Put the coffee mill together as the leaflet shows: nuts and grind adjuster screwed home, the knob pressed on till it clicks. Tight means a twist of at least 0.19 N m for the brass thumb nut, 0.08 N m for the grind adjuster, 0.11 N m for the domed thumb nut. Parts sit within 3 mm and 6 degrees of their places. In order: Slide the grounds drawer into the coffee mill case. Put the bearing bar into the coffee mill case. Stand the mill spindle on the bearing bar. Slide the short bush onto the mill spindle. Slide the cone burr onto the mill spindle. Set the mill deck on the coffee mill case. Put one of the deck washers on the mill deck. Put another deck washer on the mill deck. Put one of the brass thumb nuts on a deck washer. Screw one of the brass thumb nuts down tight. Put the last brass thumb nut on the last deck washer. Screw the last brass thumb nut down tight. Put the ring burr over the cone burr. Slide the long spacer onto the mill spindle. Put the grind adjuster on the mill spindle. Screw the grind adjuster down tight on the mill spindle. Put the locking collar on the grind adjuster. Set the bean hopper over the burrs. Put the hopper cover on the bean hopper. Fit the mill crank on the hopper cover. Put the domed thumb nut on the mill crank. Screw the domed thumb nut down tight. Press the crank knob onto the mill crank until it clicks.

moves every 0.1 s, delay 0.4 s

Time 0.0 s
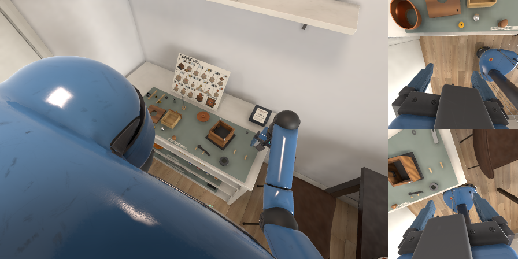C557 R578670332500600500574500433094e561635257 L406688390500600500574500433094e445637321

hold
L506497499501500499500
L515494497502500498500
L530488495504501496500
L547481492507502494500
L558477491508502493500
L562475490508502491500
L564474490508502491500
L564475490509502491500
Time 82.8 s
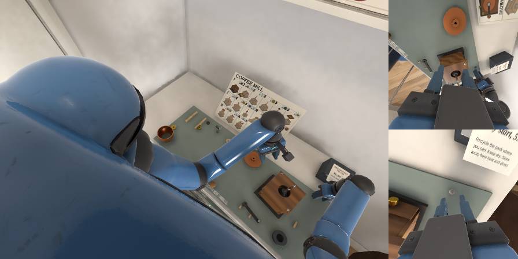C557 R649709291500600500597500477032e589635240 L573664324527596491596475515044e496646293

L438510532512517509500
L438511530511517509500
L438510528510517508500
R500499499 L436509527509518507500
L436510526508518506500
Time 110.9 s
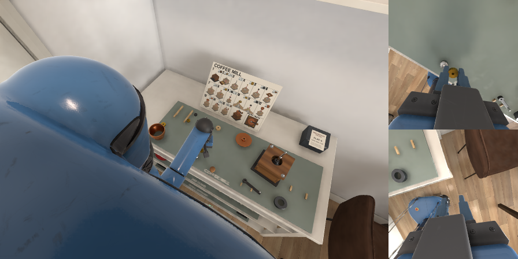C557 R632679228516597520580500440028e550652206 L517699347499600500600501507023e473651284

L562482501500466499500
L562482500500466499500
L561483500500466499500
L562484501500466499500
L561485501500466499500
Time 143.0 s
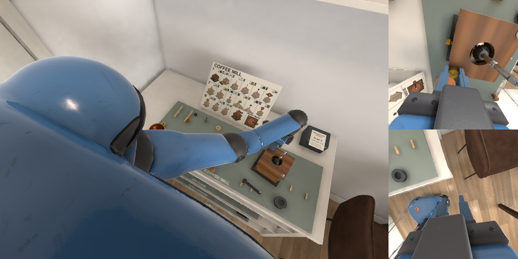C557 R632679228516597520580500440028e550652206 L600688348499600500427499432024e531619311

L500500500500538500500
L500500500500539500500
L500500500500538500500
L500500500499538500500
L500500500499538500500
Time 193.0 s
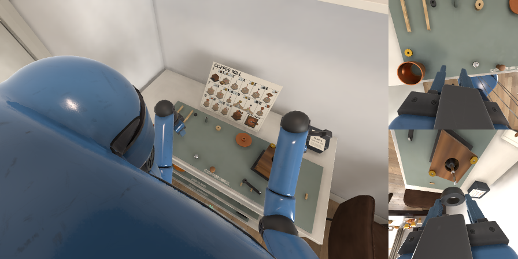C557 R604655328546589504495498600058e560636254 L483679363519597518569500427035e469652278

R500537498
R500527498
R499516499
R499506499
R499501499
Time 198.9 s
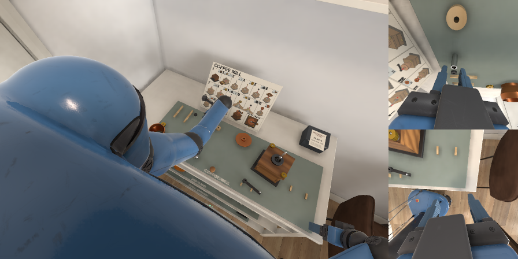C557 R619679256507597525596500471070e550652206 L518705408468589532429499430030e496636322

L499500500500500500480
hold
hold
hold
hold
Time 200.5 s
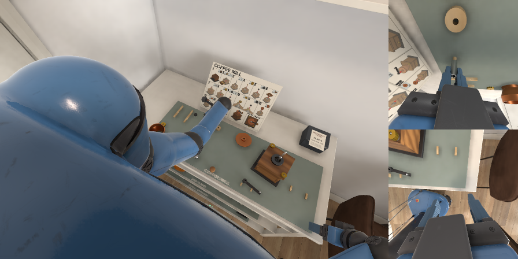C557 R619679256507597525596500471070e550652206 L518705407468589532429500430014e496636322

L500499500
L501499499
L503499495502500501500
L505500490504500504500
L508504484507500507500
L511508480508500508500
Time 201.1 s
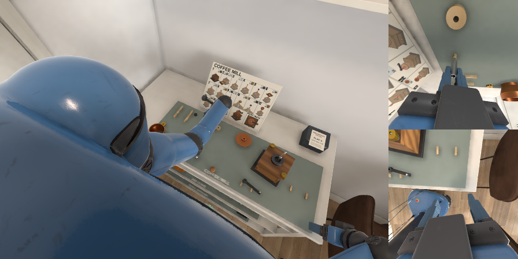C557 R619679256507597525596500471070e550652206 L518704407468589532429500430014e496636322

L508511485506500505500
L504512493503500502500
L501511498
L500506501
hold
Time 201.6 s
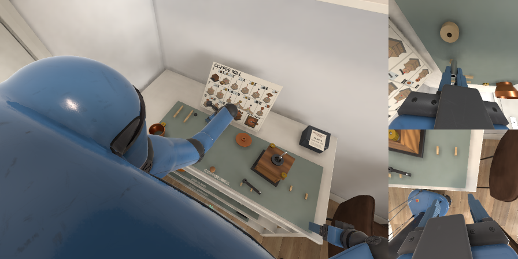C557 R619679256507597525596500471070e550652206 L523706400460582541429500430014e498639315

hold
L499501500500500500512
hold
hold
L500500500
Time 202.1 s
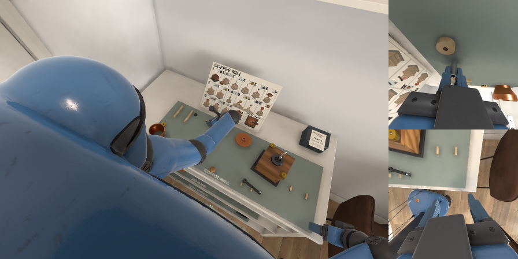C557 R620679256507597525596500471070e550652206 L523710399459581542429500430014e499638315

hold
L500497500
L500494500
L500488499499500499500
L501483499497500497504
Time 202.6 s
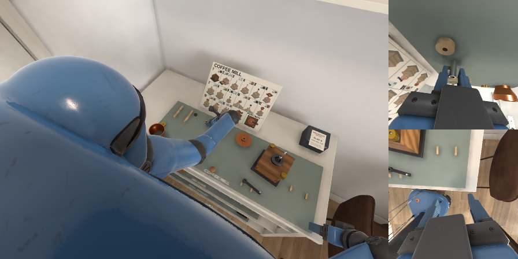C557 R619679256507597525596500471070e550652206 L523710399459581542429500430026e499638315

L501483499495500495500
L501485499494500494500
L501492499494500494500
L501498499495499496500
L501500500497499498500
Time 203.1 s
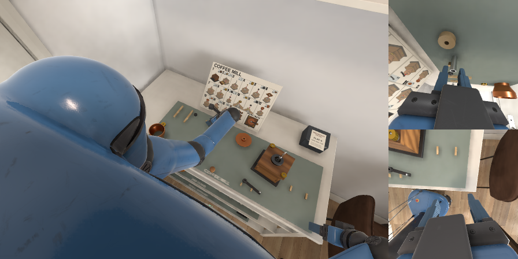C557 R619679256507597525596500471070e550652206 L523704399461583540429500430026e497639314

L500500500499500499500
hold
hold
hold
hold
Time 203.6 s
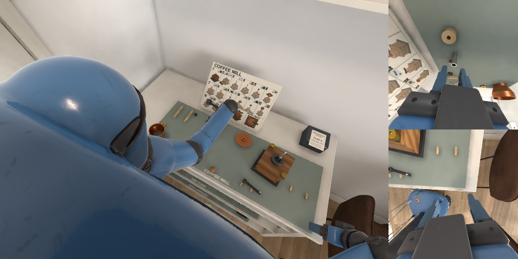C557 R619679256507597525596500471070e550652206 L524701399468589532429500430030e496639315

L499501502
L497502503
L497507503
L498513502
L499515501
L500515500
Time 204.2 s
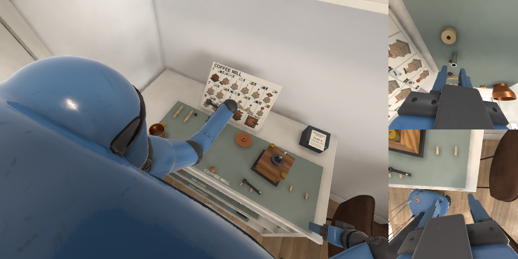C557 R619679256507597525596500471070e550652206 L523702399468589532429500430030e496639316

L500511500
L500507499
hold
hold
L500500500500500500480
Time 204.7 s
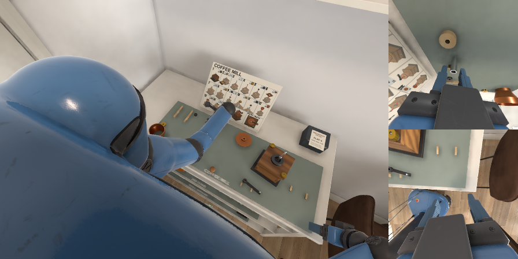C557 R619679256507597525596500471070e550652206 L523709400468589532429500430030e497638317

hold
hold
hold
hold
hold
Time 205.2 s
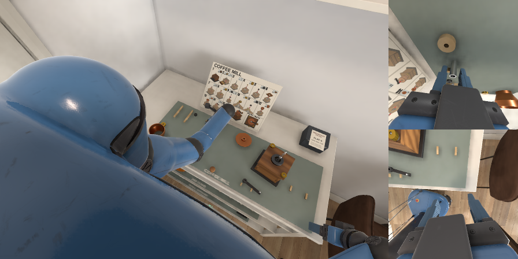C557 R619679256507597525596500471070e550652206 L523710400468589532429500430029e497638317

L499498500
L500496500
L500493500
L500489500
L500487500
L500489499
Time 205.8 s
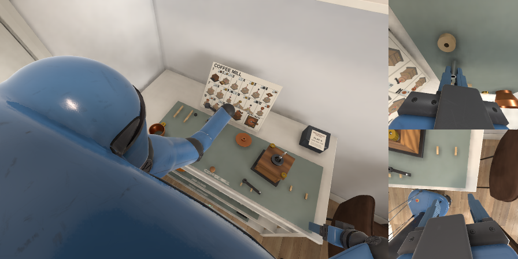C557 R619679256507597525596500471070e550652206 L523709400468589532429500430014e497638317

L499492499
hold
hold
hold
hold
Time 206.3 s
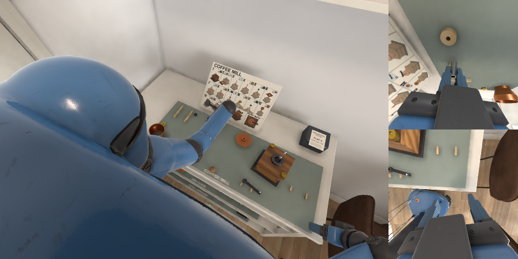C557 R619679256507597525596500471070e550652206 L522704400468589532429500430014e496639316

L507495495500502500500
L514490488500504500500
L525483478500506500500
L535476469500508500500
L541472464500510500500
L543471462500511500500
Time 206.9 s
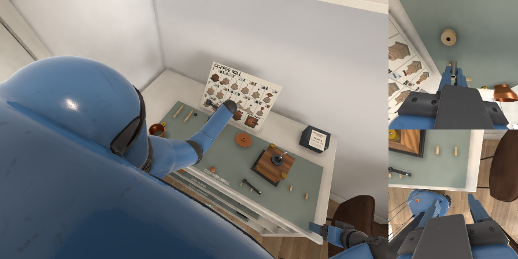C557 R619679256507597525596500471070e550652206 L526702397469589533427500432014e496640314

L543471461500511500500
L543471461499511501500
L544471462499511501500
L545471462500511500500
L544471462500511500500
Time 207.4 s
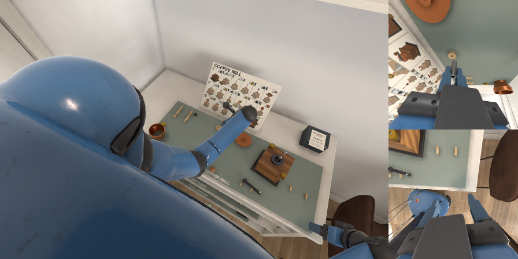C557 R619679256507597525596500471070e550652206 L545688380476589539416501445014e499642306

L544470462500511500500
L544470461499510500500
L544471461499510500500
L544473461500511499500
L543475462500511499500
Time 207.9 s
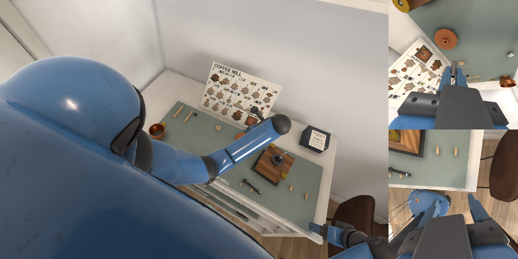C557 R619679256507597525596500471070e550652206 L572670356484589543406500467014e512639298

L538482467500510500500
L530491473500508500500
L519499483499505500500
L510503492499503499500
L503503497500501499500
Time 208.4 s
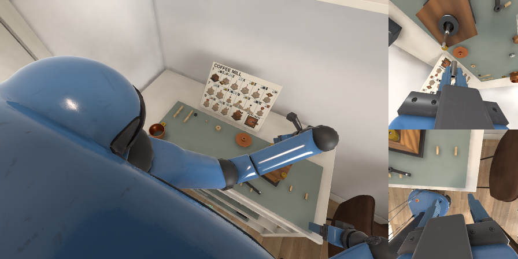C557 R619679256507597525596500471070e550652206 L594657337493589545401500484014e524632293

L500501499
hold
hold
L500500499
L500501499
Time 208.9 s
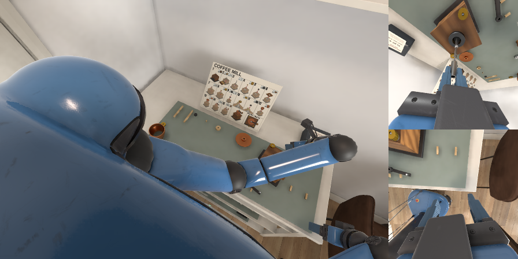C557 R619679256507597525596500471070e550652206 L602657330496589545400500491014e529628289

L500504499
L500506500
L500508500
L500510499
L500513499
L500515500
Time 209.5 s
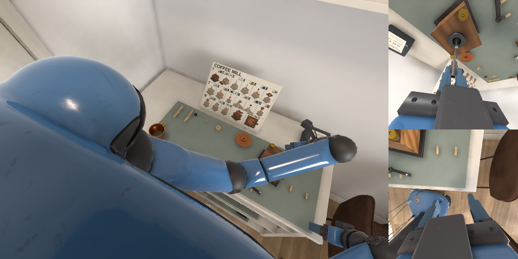C557 R619679256507597525596500471070e550652206 L602658330496589545400500491014e529628289

L499516500
L500516500
L500517500
L500517500
L499519500
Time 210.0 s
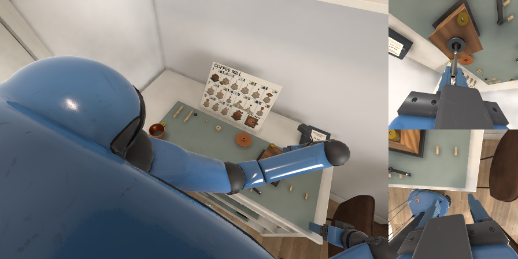C557 R619679256507597525596500471070e550652206 L602665330496589545400500491014e527630289

L500522500
L500521500
L500517500
L500511500
L500505500
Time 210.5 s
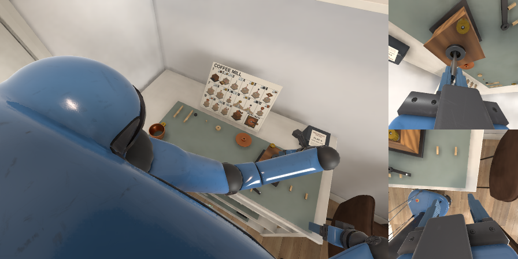C557 R619679256507597525596500471070e550652206 L602676330496589545400500491014e526631289

hold
hold
hold
L500501500500500500512
hold
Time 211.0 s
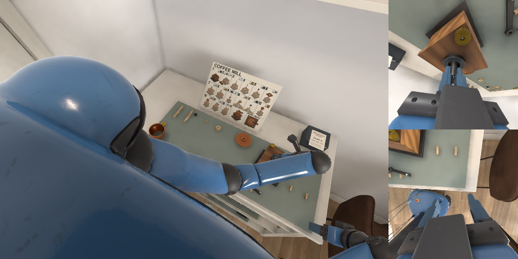C557 R619679256507597525596500471070e550652206 L602683330496589545400500491014e526631289

hold
hold
hold
L500499500
L500497500
L500494499
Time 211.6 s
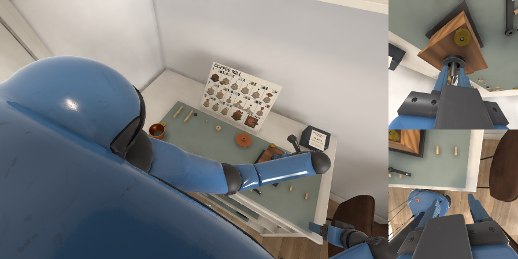C557 R619679256507597525596500471070e550652206 L602683330496589545400500491026e526631289

L500484500
L500469500
L498457501
L495451502500498498500
L485457507499494496521
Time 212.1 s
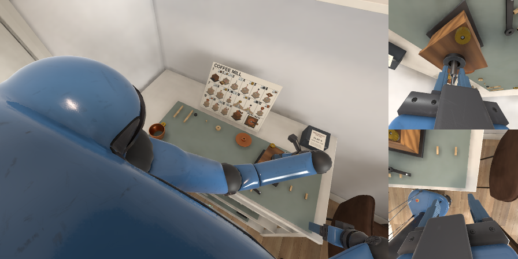C557 R619679256507597525596500471070e550652206 L602680330496589545400500491026e526631289

L470471514498488495500
L456488521497483494500
L447503526497479491500
L441511528497476490500
L439514528496476490500
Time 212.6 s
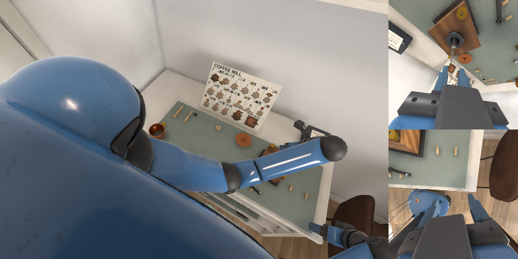C557 R619679256507597525596501471070e550652207 L595657333497590544402506482026e523632291

L440516528496476491500
L441516528497476493500
L441516527496477495500
L440516527496477496500
L440516527496477497500
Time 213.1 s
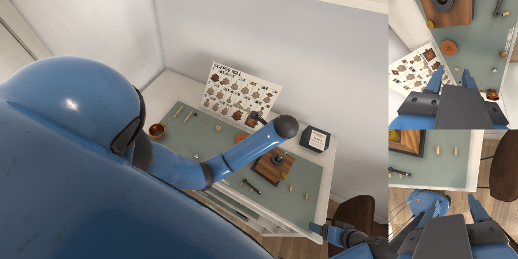C557 R619679256507597525596500471070e550652206 L567661346498593537418519446047e506642294

L441516527495477497500
L441516527494477498500
L441516527494477498500
L441516526494477498500
L441516526493477499500
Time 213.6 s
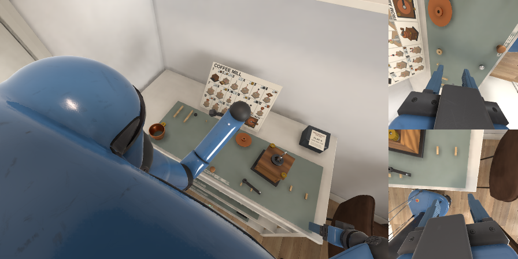C557 R619679256507597525596500471070e550652206 L533670362492596527453520414047e488648295

L441516527493476498500
L442516527494476498500
L442515527495477497500
L442515527496476496500
L442515528498476496500
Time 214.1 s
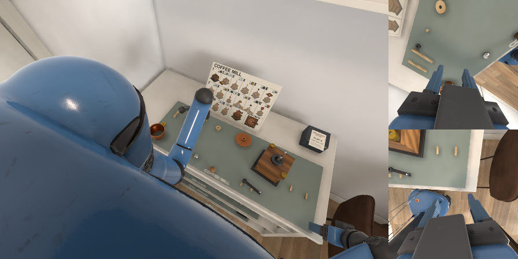C557 R619679256507597525596500471070e550652206 L497680378489599507501508400047e478648302

L443515529501476496500
L449517526502478497500
L457522522502482498500
L470527516502488498500
L485532509502494499500
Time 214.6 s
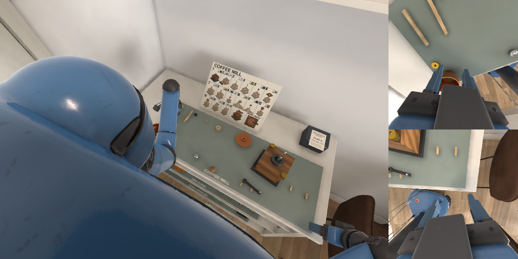C557 R619679256507597525596500471070e550652206 L465689393497600498546499411047e468644315

L495529504
L499520502501500501500
L500511501
L501504500
hold
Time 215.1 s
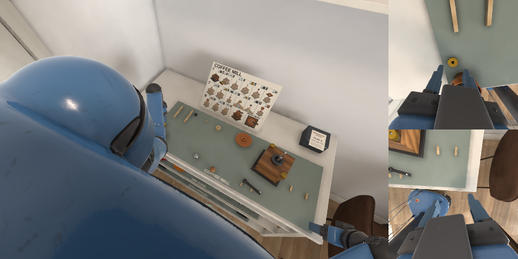C557 R620679256507597525596500471070e550652206 L450704400501600500563499422047e462641321

hold
hold
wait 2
L501500501
hold
hold
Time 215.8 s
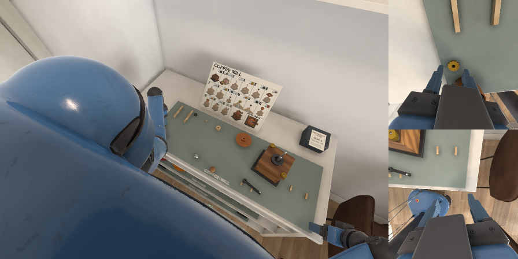C557 R619679256507597525596500471070e550652206 L450707400500600500563500422047e462641321

hold
L500504499
L500509499
L500514499
L499517499
L499515500
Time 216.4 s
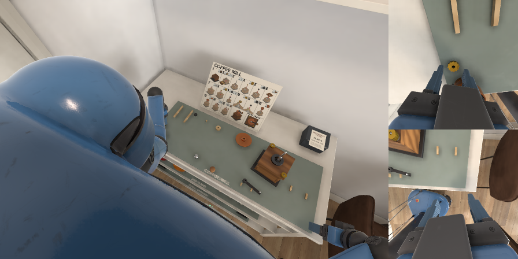C557 R619679256507597525596500471070e550652206 L451708400500600500563500422047e463640321

L500509500
L501504500
hold
hold
L499500499500499500480
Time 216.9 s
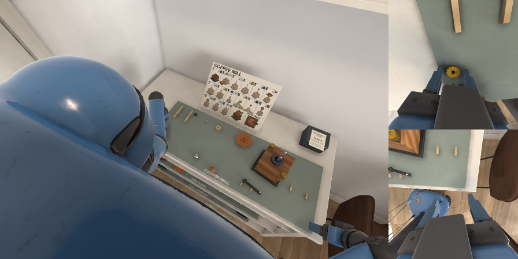C557 R619679256507597525596500471070e550652206 L450715400500600500563500422047e462640322

L499500499
hold
hold
hold
hold
L500499500
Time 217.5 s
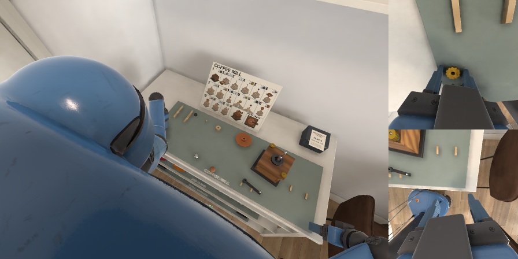C557 R619679256507597525596500471070e550652206 L450716400500600500563500423047e462640322

L500496500500501500494
L500493500
L500489500
L500486500
L500488500
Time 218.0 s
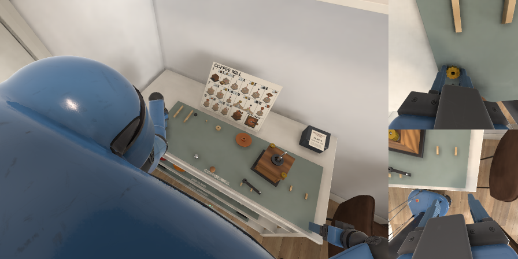C557 R619679256507597525596500471070e550652206 L450715400500600500563500422033e462640322

L500492500
hold
hold
hold
hold
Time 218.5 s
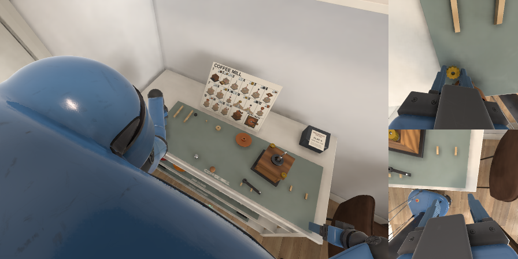C557 R619679256507597525596500471070e550652206 L450710400500600500563500422033e463641321

L501490500
L502479499500498500500
L510469495500494500500
L521464489500490500500
L536469481499483500500
L549477476499476499500
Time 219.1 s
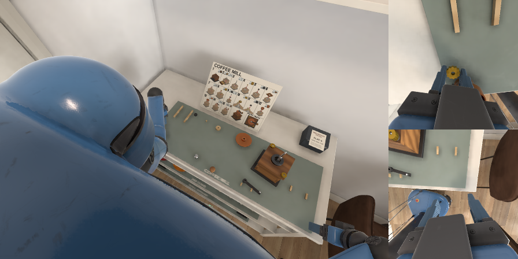C557 R619679256507597525596500471070e550652206 L451705400500600500564500423033e463641320

L556483473500472499500
L559485471499471500500
L559486470499470500500
L559486471500470499500
L559486471501470498500
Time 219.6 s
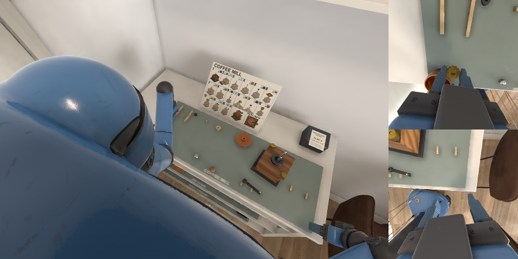C557 R619679256507597525596500471070e550652206 L472690389500600501587501451033e470646310

L560485472503470497500
L560485472504470496500
L560485472503471494500
L561485472502471493500
L561485472501470493500
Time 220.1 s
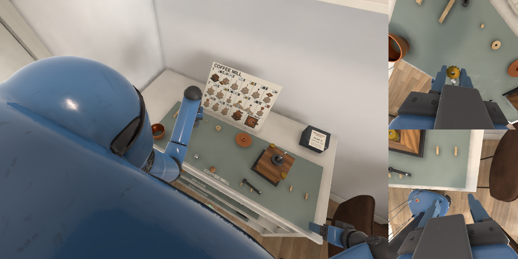C557 R619679256507597525596500471070e550652206 L505682374500600503600499506033e478648301

L561485471500470492500
L560485471499471492500
L560485472497471493500
L561485471496471493500
L561485471495471494500
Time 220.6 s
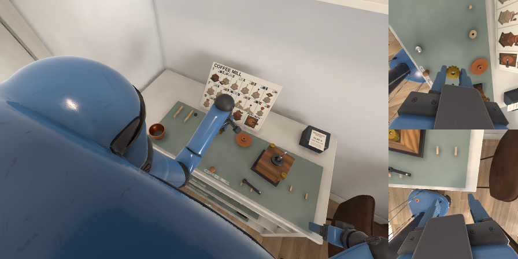C557 R619679256507597525596500471070e550652206 L539673358508599510580488559033e486648297

L560485471494471496500
L559486470493471498500
L558487470493471500500
L551492474494474503500
L541497478495478505500
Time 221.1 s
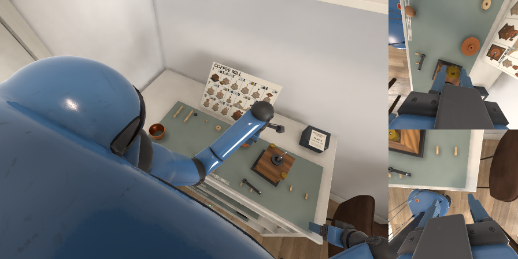C557 R619679256507597525596500471070e550652206 L572665342513599509535487593033e504642299

L526501485496486506500
L513504492497493505500
L504503497498497503500
hold
hold
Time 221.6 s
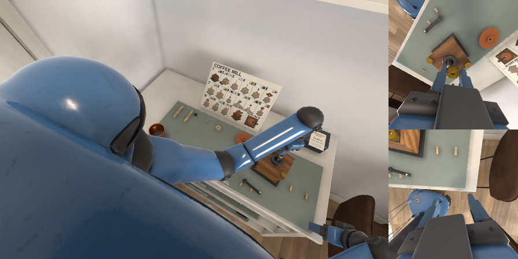C557 R619679256507597525596500471070e549652206 L596662330503600502493498600033e524629300

hold
L505500500
L509500500
L510499500
L509500500
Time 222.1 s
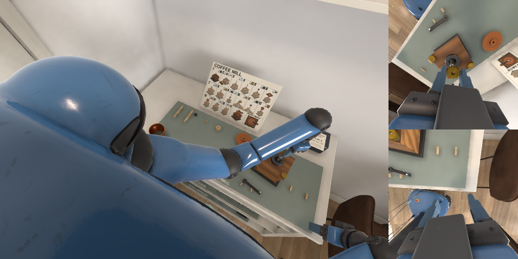C557 R619679256507597525596500471070e550652206 L598663329500600500490500600033e527628301

L505502500
L502504500
L500507500
L499509500
L499512500
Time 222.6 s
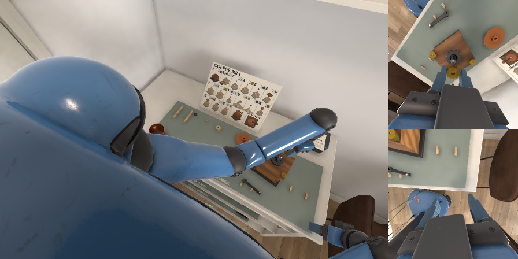C557 R619679256507597525596500471070e550652206 L602663329500600500490500600033e530625301

L500515501
L500516500
L500516500
L500515500
L499512500
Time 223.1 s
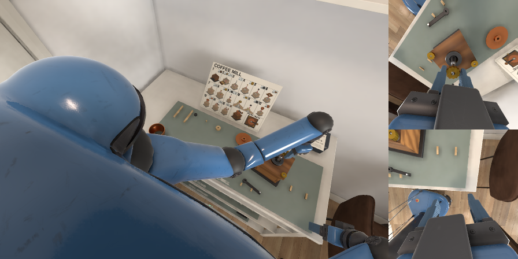C557 R619679256507597525596500471070e550652206 L602670329500600500490500600033e529626301

L499508500
L500505500500504500500
L500502500500524500500
L500501500500546500500
L500501500500556500500
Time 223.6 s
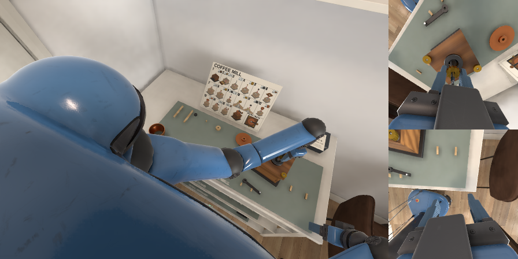C557 R619679256507597525596500471070e550652206 L602677329500600500490500600033e528627300

L500501500500558500500
L500501500500557500500
L500501500500557500500
L500501500500558500500
L500501500500558500500
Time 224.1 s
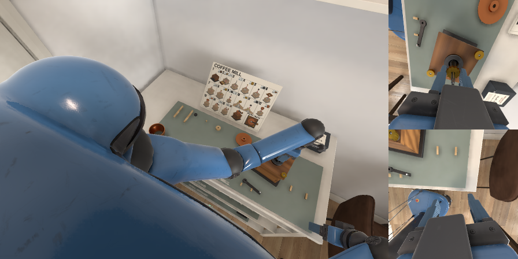C557 R619679256507597525596500471070e550652206 L602677329500600500566500575033e528627301

L500501500500557500500
L500501500500557500500
L500501500500557500500
L500501500500557500500
L500501500500558500500
